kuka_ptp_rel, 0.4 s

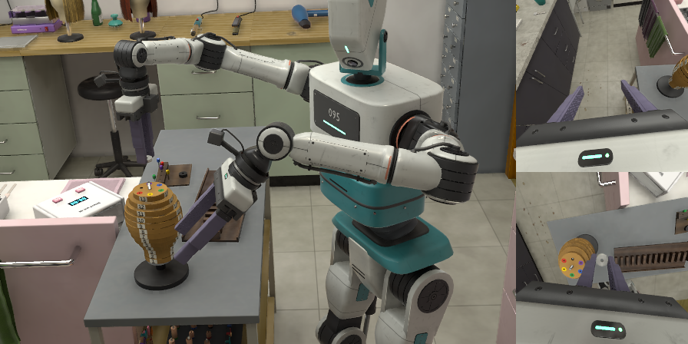R joints 113 28 -95 62 105 -105 81, 558 -219 293, -1 -1 -100, -71 -70 1, 27. L joints 117 56 -101 95 -89 58 21, 632 252 325, 66 -24 -71, -35 -94 -1, 91. Torso joints 402. Base. Camera 946 1288 994, -37 -81 -45, -90 44 -6

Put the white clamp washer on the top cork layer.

R: PTP_REL {A1 -1.94, A2 -14.44, A3 -0.32, A4 -16.53, A5 -0.33, A6 0.53, A7 -1.70}
R: GRIP(16.6)
L: PTP_REL {A1 0.08, A2 -0.08, A3 0.00, A4 0.09, A5 -0.08, A6 0.07, A7 0.17}
